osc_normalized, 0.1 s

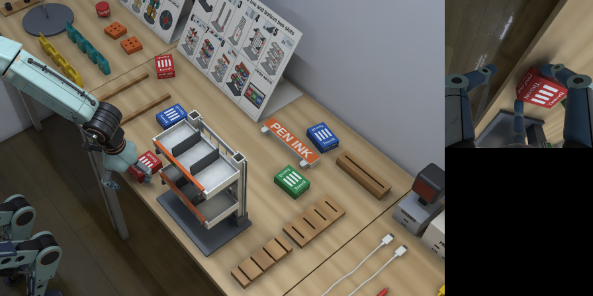R 373 -378 874, 14 1 -99, 99 5 14, 79, tips 0 -47 147, 41 24 147, -41 24 147. Base. Camera 44 -1197 2062, 39 48 -79, 77 -64 -1

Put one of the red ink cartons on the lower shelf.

[0.000, 0.000, 0.000, 0.000, 0.000, 0.000, -0.03, 0.000, 0.032, 0.000, -0.025, -0.020, 0.001, 0.027, -0.019, 0.000, 0.000, 0.000, 0.000]
